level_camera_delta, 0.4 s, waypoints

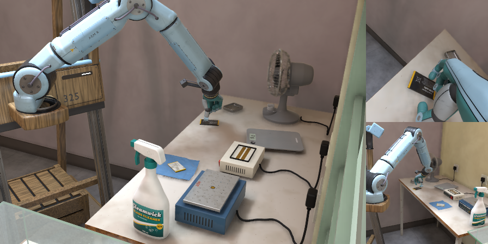R 117 657 1535, 0 100 0, 20 0 98, 33, tips 15 14 109, 16 80 110, 6 44 74, -10 40 66, -22 40 59. Camera 692, 1 40 91, 100 -3 0

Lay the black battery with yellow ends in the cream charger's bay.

R508530526500490500499t500500500i500500500m500500500r500500500l500500500
